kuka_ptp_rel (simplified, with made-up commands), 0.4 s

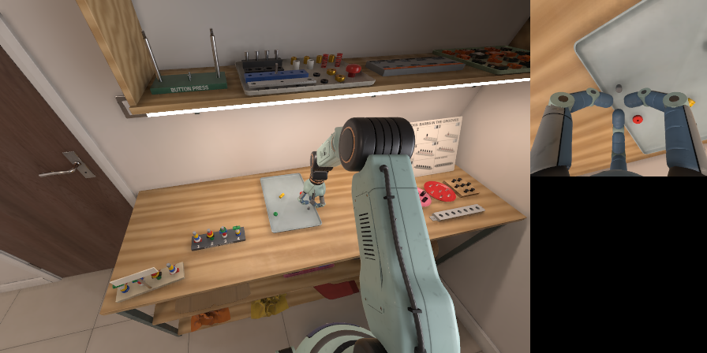R joints 10 51 87 1 38 -46, 554 -97 54, 0 0 -100, 82 57 0, 18, tips 0 -17 132, 15 9 132, -14 8 132. Torso joints 320. Base. Camera 48 197 774, 70 -11 -71, -16 -99 0

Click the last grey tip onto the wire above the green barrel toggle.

PTP_REL {A1 -0.03, A2 3.35, A3 -1.05, A4 0.07, A5 -2.32, A6 -0.06}
GRIP(17.4)
